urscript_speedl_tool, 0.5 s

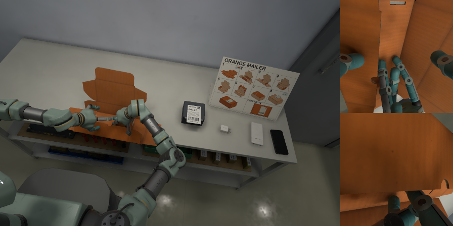R -202 936 536, -53 83 16, -81 -55 18, 34, tips 0 34 130, 12 10 155, -24 9 156. L -268 871 517, 39 76 53, -48 -32 82, 98, tips 0 58 147, 46 -29 146, -50 -29 147. Base. Camera 1754, 8 84 54, 100 -9 0

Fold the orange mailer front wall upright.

speedl(in_tool([0.000, -0.001, 0.000, 0.00, 0.00, 0.00]), a=5) # right
rq_move(195) # right
set_thumb([0.000, 0.000, 0.000]) # right
set_index([0.002, 0.003, 0.000]) # right
set_middle([0.014, 0.000, 0.000]) # right
speedl(in_tool([0.004, 0.000, 0.010, 0.00, 0.00, 0.00]), a=5) # left
rq_move(74) # left
set_thumb([0.000, 0.000, 0.000]) # left
set_index([0.009, -0.002, -0.002]) # left
set_middle([0.000, 0.000, 0.000]) # left
set_base([0.000, 0.000, 0.000])
